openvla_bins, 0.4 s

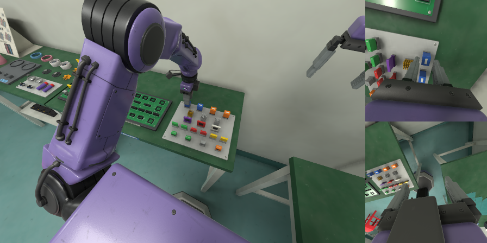R 405 -121 356, 0 58 82, 89 38 -26, 94. L 28 -113 672, 0 58 82, 35 -77 54, 35. Camera 541, 0 -58 -82

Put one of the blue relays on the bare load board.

128 128 128 128 128 128 255 127 138 140 128 128 128 96
